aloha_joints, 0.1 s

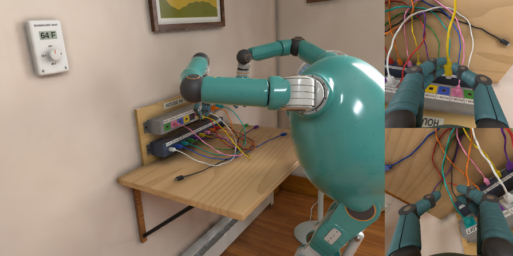R joints 117 70 -86 108 98 -81 12, 501 -185 195, 15 -1 -99, 62 78 9, 29, tips 0 -24 146, 12 23 147, -12 23 146. L joints 103 53 -61 95 92 -95 -21, 527 105 209, 11 -7 -99, -6 100 -8, 8, tips 0 12 145, 12 -12 146, -12 -14 147. Torso joints 437. Base. Camera -298 1232 553, 59 -76 -27, -80 -60 -9
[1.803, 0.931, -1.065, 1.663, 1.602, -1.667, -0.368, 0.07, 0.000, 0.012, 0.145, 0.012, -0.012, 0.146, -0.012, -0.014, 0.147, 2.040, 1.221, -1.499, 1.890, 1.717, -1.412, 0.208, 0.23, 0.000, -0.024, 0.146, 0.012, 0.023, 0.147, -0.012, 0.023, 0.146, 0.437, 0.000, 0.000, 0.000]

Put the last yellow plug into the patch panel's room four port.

[1.838, 0.806, -1.077, 1.480, 1.576, -1.657, -0.546, 0.00, 0.000, -0.005, 0.137, 0.012, 0.000, 0.141, -0.012, -0.001, 0.141, 2.023, 1.293, -1.515, 1.994, 1.694, -1.413, 0.400, 0.24, 0.000, -0.025, 0.145, 0.012, 0.022, 0.147, -0.012, 0.023, 0.146, 0.437, 0.000, 0.000, 0.000]
